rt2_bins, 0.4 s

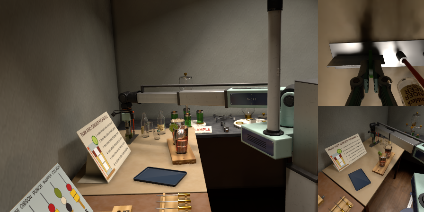R 735 689 57, 0 0 -100, 88 -47 0, 5. Base. Camera -1237 1023 614, 95 -26 -20, -28 -96 -6

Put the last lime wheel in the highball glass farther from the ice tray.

0 121 122 164 128 128 128 238 128 128 128
